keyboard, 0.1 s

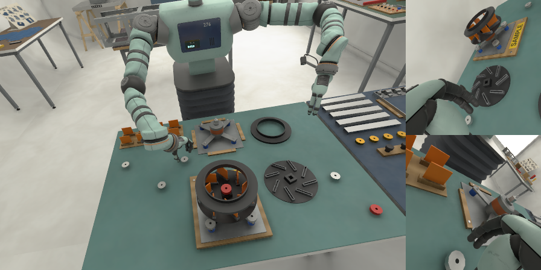R -139 603 556, 0 100 0, 61 0 79, 47, tips 13 9 104, 20 69 106, 5 69 105. L 342 472 618, 0 100 0, 39 0 92, 48, tips 12 -9 104, 20 -69 105, 5 -69 106. Base. Camera 644, -7 67 74, 99 10 0

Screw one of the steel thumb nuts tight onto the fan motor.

R> f2 x2 thumb 0 2 0 index 0 -2 0 middle 0 -3 0
